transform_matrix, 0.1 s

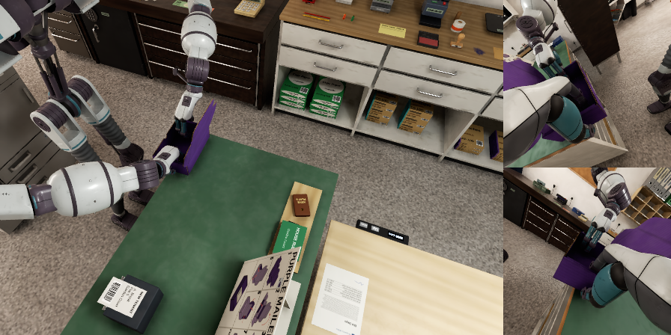R 499 -111 863, -1 24 -97, 1 97 24, 3, tips 21 45 152, 30 68 155, 5 70 155. L 453 96 871, -1 6 -100, -4 100 6, 33, tips 21 -36 153, 30 -89 155, 6 -89 155. Base. Camera 1019 -703 1879, -19 56 -81, 93 36 3
right matrix: -1.000 0.014 -0.010 0.499 0.011 0.970 0.243 -0.111 0.014 0.243 -0.970 0.863; gripper: 0.003; thumb: 0.021 0.045 0.152; index: 0.030 0.068 0.155; middle: 0.005 0.070 0.155
left matrix: -0.999 -0.045 -0.014 0.453 -0.046 0.997 0.055 0.096 0.012 0.056 -0.998 0.871; gripper: 0.033; thumb: 0.021 -0.036 0.153; index: 0.030 -0.089 0.155; middle: 0.006 -0.089 0.155
base: 0.000 0.000 0.000

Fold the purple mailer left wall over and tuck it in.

right matrix: -1.000 0.014 -0.012 0.499 0.011 0.967 0.255 -0.109 0.015 0.254 -0.967 0.853; gripper: 0.000; thumb: 0.024 0.070 0.143; index: 0.029 0.050 0.147; middle: 0.006 0.060 0.150
left matrix: -0.999 -0.045 -0.016 0.453 -0.046 0.997 0.056 0.098 0.014 0.057 -0.998 0.869; gripper: 0.029; thumb: 0.022 -0.039 0.153; index: 0.029 -0.089 0.155; middle: 0.006 -0.088 0.155
